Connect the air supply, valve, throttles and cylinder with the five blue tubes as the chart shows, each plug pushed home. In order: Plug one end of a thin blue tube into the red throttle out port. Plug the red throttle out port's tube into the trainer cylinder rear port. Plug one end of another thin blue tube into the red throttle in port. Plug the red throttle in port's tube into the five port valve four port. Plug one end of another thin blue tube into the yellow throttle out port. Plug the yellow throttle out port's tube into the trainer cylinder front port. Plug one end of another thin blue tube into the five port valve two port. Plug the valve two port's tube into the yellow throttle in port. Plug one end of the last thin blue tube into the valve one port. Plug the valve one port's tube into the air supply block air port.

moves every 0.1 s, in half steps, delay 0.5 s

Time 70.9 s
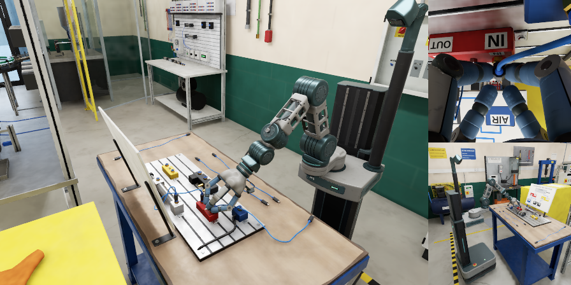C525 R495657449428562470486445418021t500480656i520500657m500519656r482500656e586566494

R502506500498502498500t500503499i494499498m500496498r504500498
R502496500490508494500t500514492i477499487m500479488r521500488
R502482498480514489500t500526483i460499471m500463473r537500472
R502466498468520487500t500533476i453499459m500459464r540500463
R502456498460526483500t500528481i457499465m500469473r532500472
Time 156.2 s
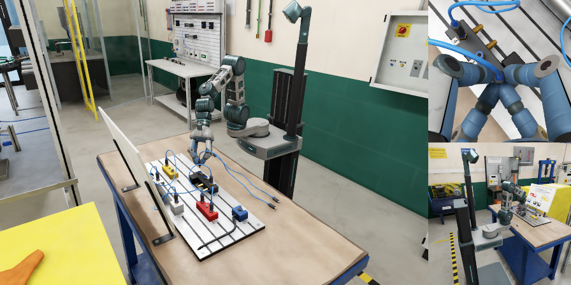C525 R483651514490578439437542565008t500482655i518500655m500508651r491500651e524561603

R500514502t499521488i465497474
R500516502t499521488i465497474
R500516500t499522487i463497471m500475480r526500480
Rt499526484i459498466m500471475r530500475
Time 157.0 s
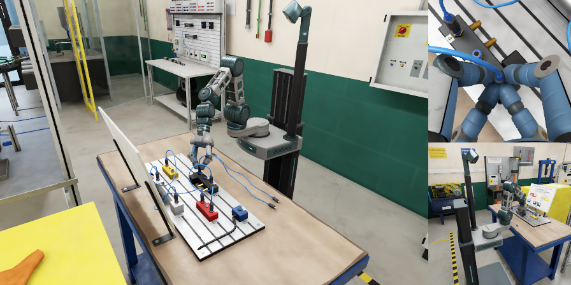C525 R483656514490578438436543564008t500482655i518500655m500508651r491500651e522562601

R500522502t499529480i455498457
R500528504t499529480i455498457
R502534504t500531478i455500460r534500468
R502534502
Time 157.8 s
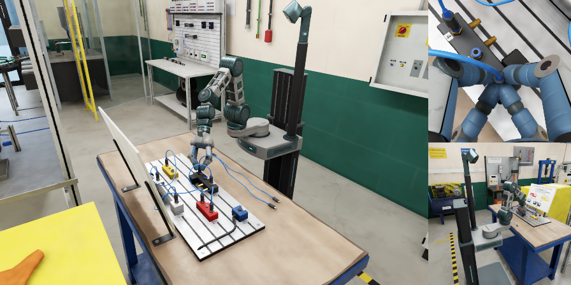C525 R483657515489577437436543564007t500482654i517500655m500508650r492500650e521562600

R500508500t500509496i486500493m500490494r510500494
R500502500t500499500i501500500m500501500r499500500
R502500500t500497500i503500500m500503500r497500500
Rt500496500i504500500m500503500r496500500
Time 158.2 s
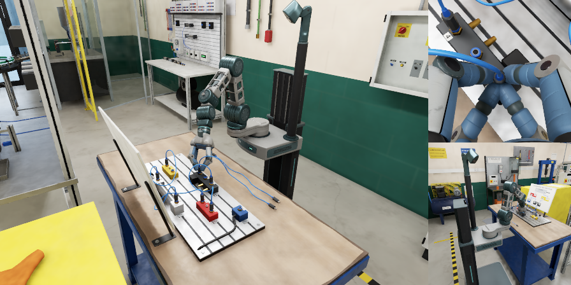C525 R483657515489577437436543564007t500482654i517500655m500508650r492500650e521562600

R500500498i502500499
hold
Rt500501500
hold
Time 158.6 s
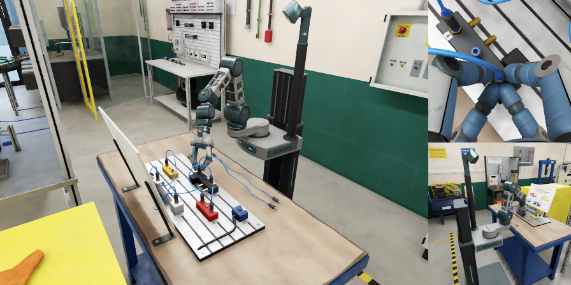C525 R483657515490578439436542564013t500479655i520500656m500511652r489500652e522562600

R500498502t500499501i503500501m500506502r495500502
R502484514t500496501i505500502m500511504r490500504
R505466526498496498500t500495502i505500502m500513505r488500505e511492540
R509446534498488502500t500495501i504500501m500511504r489500504e515492556
R509434534496480508500t500497501i503500501m500507503r492500503
R513430524496468516500m500505502
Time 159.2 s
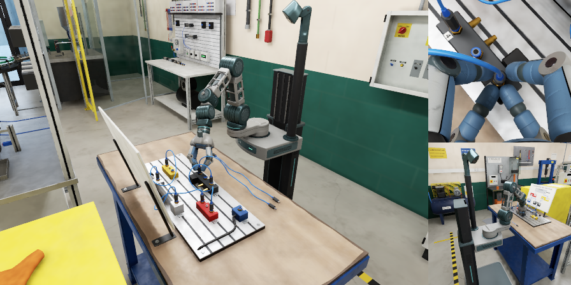C525 R483657514490578439436542565016t500478655i523500655m500513651r487500651e522562600

R516434514495456522500m500503501
R516440502493448530500t500499500
R520446493491444534500
R529454481491444534500
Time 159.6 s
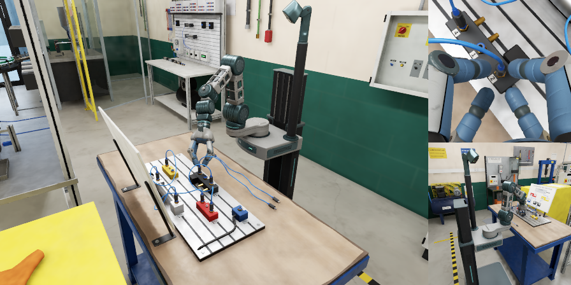C525 R484647521493577436431542558036t500472657i528500657m500526657r474500656e526560611

R537464471491444534500
R543472459489444532500
R551478451487444530500
R558486441485444530500
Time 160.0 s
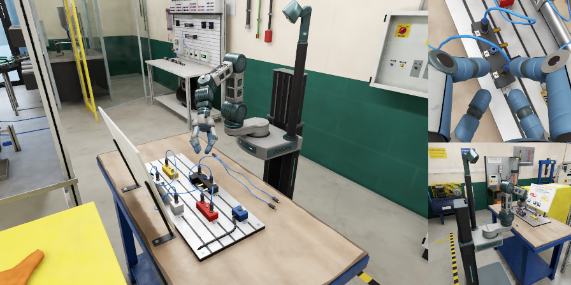C525 R489633522501573432408527527040t500471657i529500657m500529658r472500657e527560618

R566492434483442530500
R572498428481442530500
R578504422481444528500
R580516420479446527500
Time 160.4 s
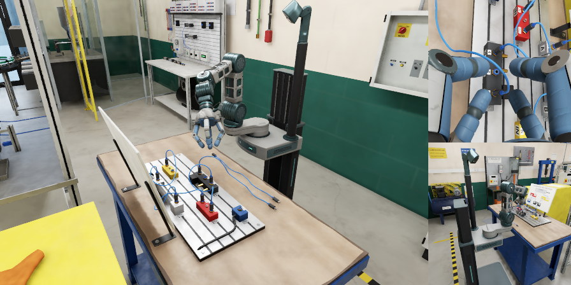C525 R497627515511570429401506491040t500471657i529500657m500529658r471500657e525560615

R582534424479444527500
R578556430479444527500
R572574436481446528500
R561584450485454524500
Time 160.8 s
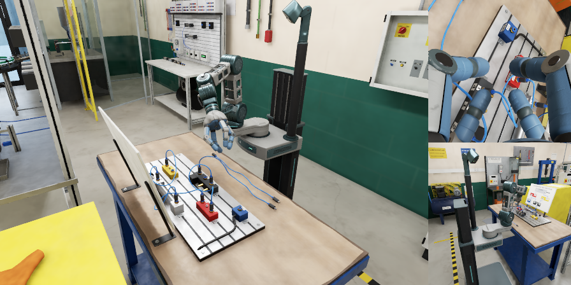C525 R514626498529565429418478447040t500471657i529500657m500529658r471500657e521562604

R549586463489462520500
R533576479492472514500
R520560487496480510500
R508532494498490506500
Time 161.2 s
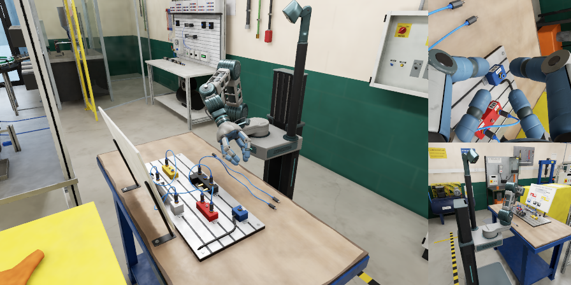C525 R529635485543562434448458426040t500470657i529500657m500529658r471500657e517567585

hold
R500500502
hold
R504502498
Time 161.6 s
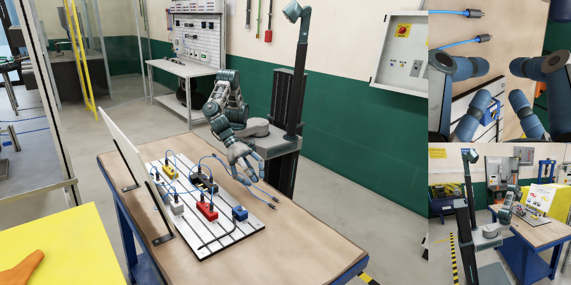C525 R539652478551564442475447419040t500470657i529500657m500529658r471500657e516575572

R518508488
R537516479
R549526469
R553534467500500500500
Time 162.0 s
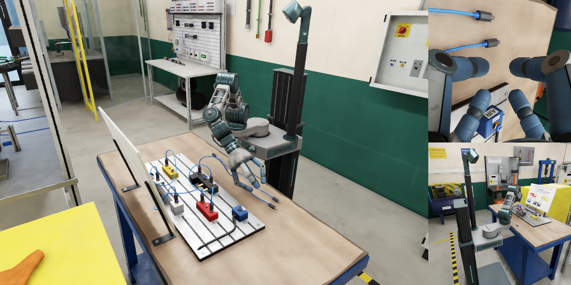C525 R540654477551564443478446419040t500470657i529500657m500529658r471500657e516576571

R547536471
R539538477
R524534485
R516530490m500499500
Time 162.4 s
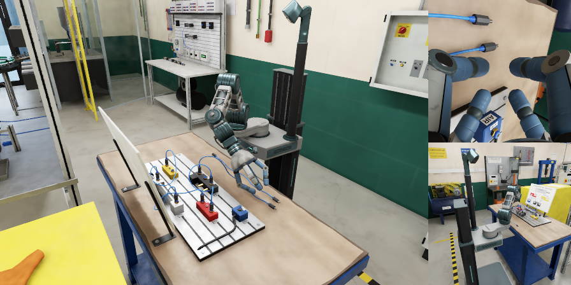C525 R545657474551564443478446419040t500470657i529500657m500529658r471500657e519577566

R506522498t500503499i495500498m500494498r504500499
R502516502t500504500i496500500m500495500r504500500
R498512504
R498512502t500502501i497500501m500497501r503500501
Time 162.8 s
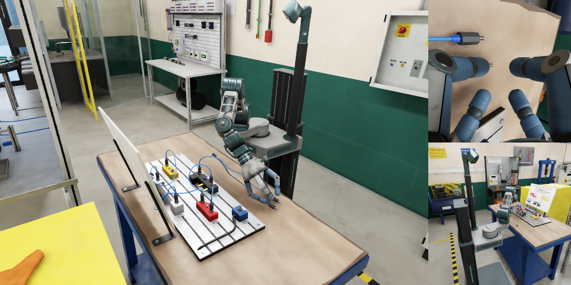C525 R555665468552564444478446419040t500470657i529500657m500529658r471500657e523581559

R498512502t500502501i497500500m500497500r502500501
R496514502t500499501i497500499m500496499r501500500
Rt500502499i492500496m500491496r506500497
Rt500505497i487500493m500486493r511500494
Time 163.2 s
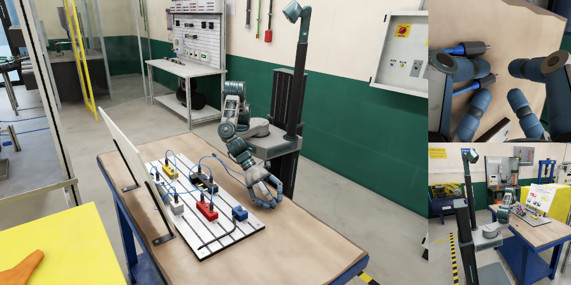C525 R556669468551564443478446419032t500475656i526500657m500525657r475500656e523583558

R498512500t500505497i487500494m500487493r511500494
Rt500506498r511500495
Rm500496499
Rt500505499i497500499m500497499
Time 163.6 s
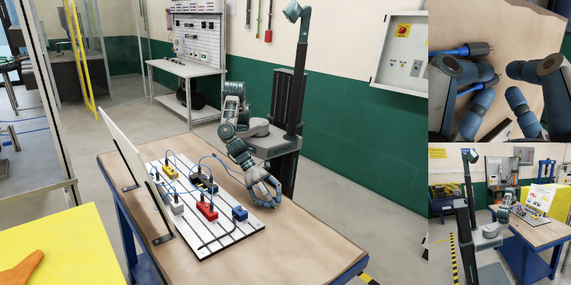C525 R556669468552564443478446419024t500479656i523500657m500522657r479500656e523583557

hold
R498506500
R498500500
R496490500500500500500
